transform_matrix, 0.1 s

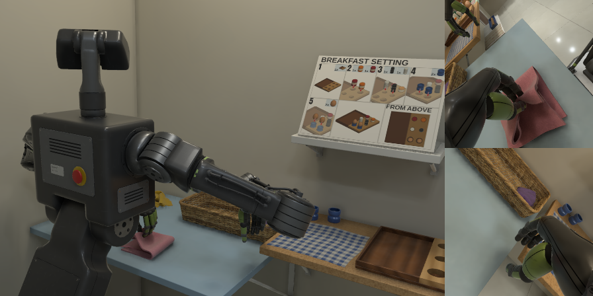R 421 -234 123, 0 1 -100, 96 28 0, 46, tips 15 17 124, 21 77 126, 4 77 125, -12 77 122, -27 79 109. L 332 144 61, 0 -1 -100, -3 100 -1, 3, tips 16 -45 124, 20 -65 124, 4 -61 126, -13 -57 122, -27 -59 110. Base. Camera -708 -872 707, 81 53 -23, 55 -83 2
right matrix: -0.277 0.961 0.003 0.421 0.961 0.276 0.006 -0.234 0.005 0.004 -1.000 0.123; gripper: 0.046; thumb: 0.015 0.017 0.124; index: 0.021 0.077 0.126; middle: 0.004 0.077 0.125; ring: -0.012 0.077 0.122; little: -0.027 0.079 0.109
left matrix: -0.999 -0.034 -0.004 0.332 -0.034 0.999 -0.009 0.144 0.004 -0.009 -1.000 0.061; gripper: 0.003; thumb: 0.016 -0.045 0.124; index: 0.020 -0.065 0.124; middle: 0.004 -0.061 0.126; ring: -0.013 -0.057 0.122; little: -0.027 -0.059 0.110
base: 0.000 0.000 0.000

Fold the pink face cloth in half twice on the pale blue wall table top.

right matrix: -0.276 0.961 0.003 0.421 0.961 0.276 0.006 -0.234 0.005 0.004 -1.000 0.123; index: 0.021 0.077 0.125
left matrix: -0.999 -0.034 -0.003 0.332 -0.034 0.999 0.000 0.147 0.003 0.000 -1.000 0.060; gripper: 0.000; thumb: 0.020 -0.077 0.105; index: 0.020 -0.049 0.119; middle: 0.004 -0.048 0.120
